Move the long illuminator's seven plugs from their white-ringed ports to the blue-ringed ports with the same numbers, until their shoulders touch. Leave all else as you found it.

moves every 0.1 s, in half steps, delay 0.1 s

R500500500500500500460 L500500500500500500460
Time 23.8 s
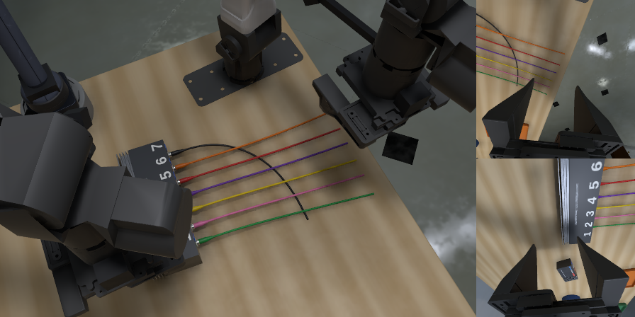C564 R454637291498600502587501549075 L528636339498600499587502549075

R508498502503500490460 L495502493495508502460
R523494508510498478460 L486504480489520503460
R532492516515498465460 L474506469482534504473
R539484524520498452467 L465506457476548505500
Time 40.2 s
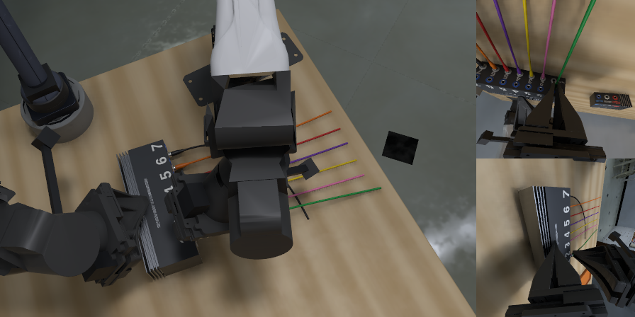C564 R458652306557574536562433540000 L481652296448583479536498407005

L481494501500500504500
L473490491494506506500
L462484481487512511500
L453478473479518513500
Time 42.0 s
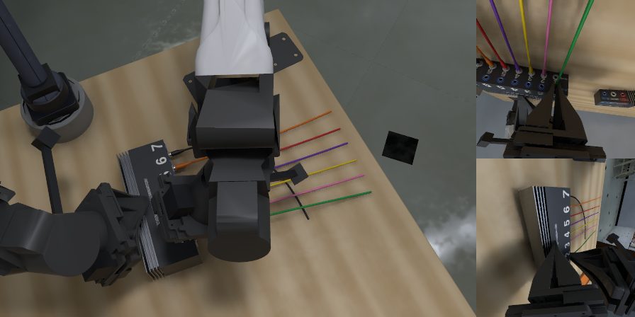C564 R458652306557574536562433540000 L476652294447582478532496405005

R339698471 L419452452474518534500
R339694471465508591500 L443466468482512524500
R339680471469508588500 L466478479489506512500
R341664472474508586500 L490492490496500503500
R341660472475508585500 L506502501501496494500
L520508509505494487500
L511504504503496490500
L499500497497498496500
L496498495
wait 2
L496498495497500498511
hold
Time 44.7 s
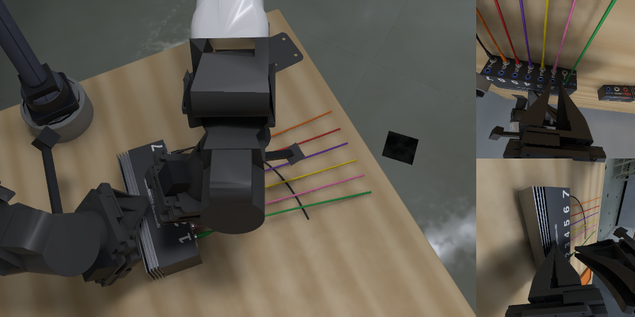C564 R458652306557574536562432540000 L475649300447582478533495406016

L498556495501498498500
L499554497
L498548503504498497500
L497540510505498498500
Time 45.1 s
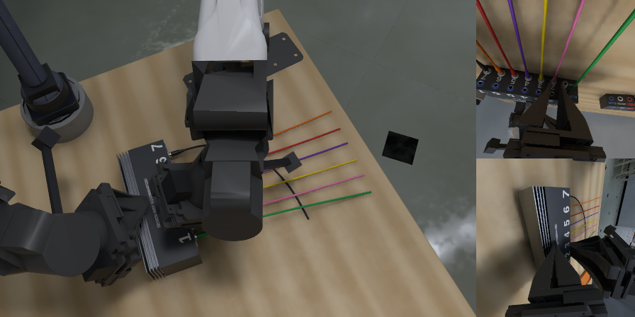C564 R458652306557574536562432540000 L475656300447582478533496406016

L497530510
hold
hold
hold
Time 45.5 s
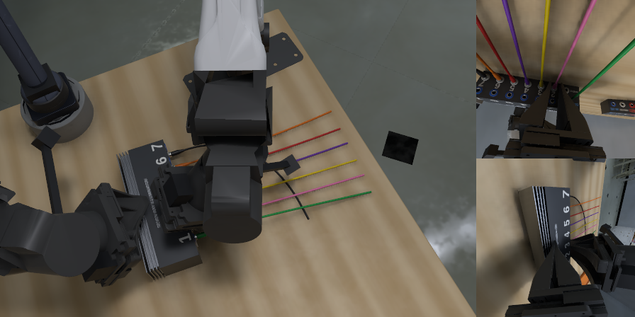C564 R458652306557574536562432540000 L475658300447582478533496406016

hold
L497506501501500498484
L495498497500502500500
L495496497497502501500
L496496495497502501500
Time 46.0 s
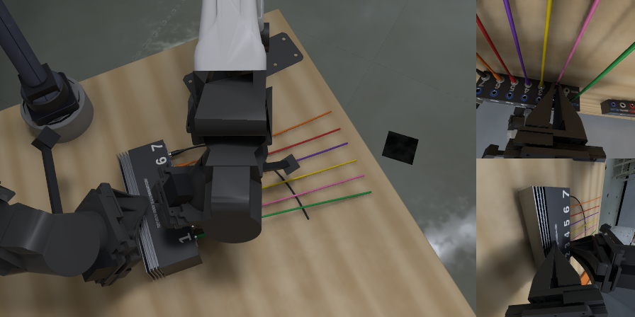C564 R458652306557574536562432540000 L475658301447582478533496406005

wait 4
L524506511504496489500
L549512528509492480500
L559514533512492475500
L562516537512492475500
L556512536510494478500
L546506528506498485500
L532492513498502492500
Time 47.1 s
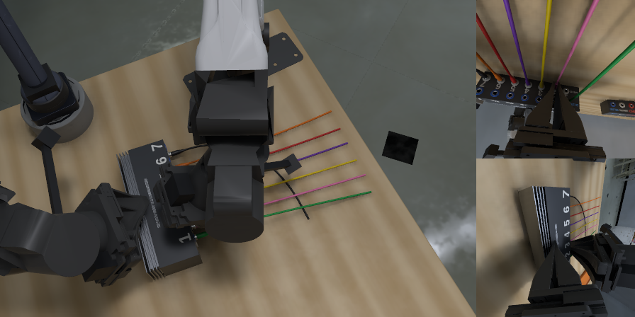C564 R458652306557574536562432540000 L477658301448583478534496406005

L516476495490506501500
L508470486487508507500
L509466484485506510500
L507466483485504510500
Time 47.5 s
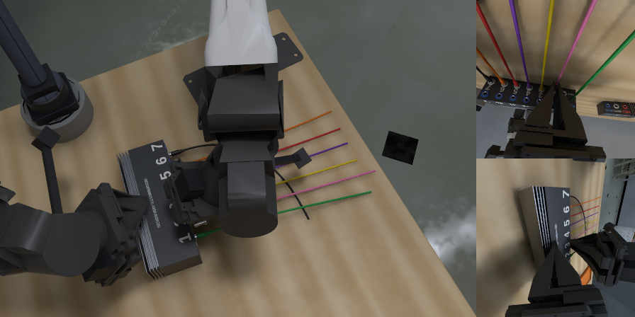C564 R458652306557574536562432540000 L480658302450584478534495406005

hold
hold
hold
hold
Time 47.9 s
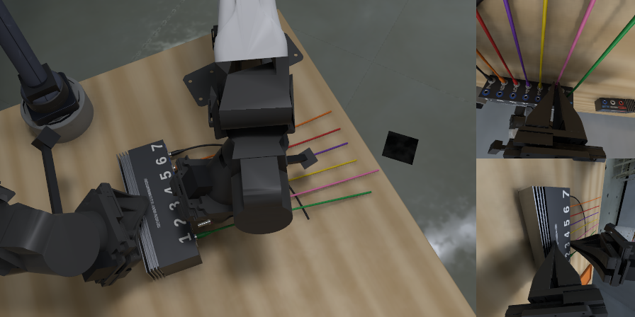C564 R458652306557574536562432540000 L481656301448582476534494406005

L489480496498502503500
L481480501504500505500
L478476502506500506500
L479470500506500506500
L481470496
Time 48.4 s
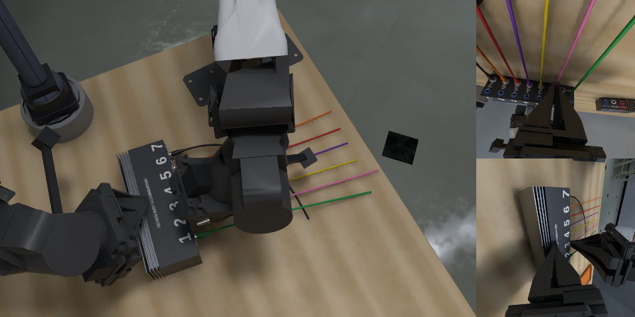C564 R458652306557574536562432540000 L481656302448582477533495406005

L484470496
L486476497502500505500
L489480496
L488484498
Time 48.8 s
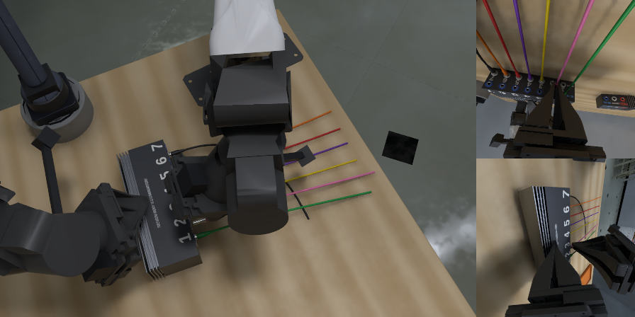C564 R458652306557574536562432540000 L480653301447582478533496406005

hold
hold
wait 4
L492488498503490511500
L496488500507482516500
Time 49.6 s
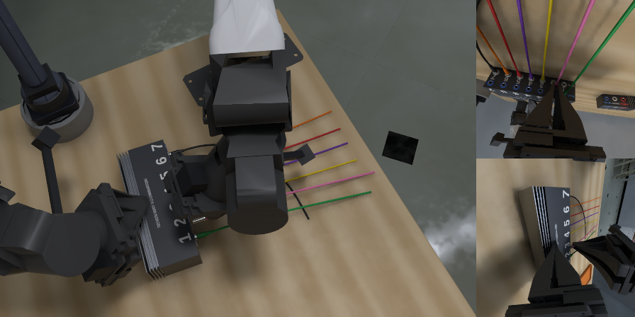C564 R458652306557574536562432540000 L480653302447582479533497406005

L496488500508480518500
L492486498505484519500
L490486497
L484486496500496516500
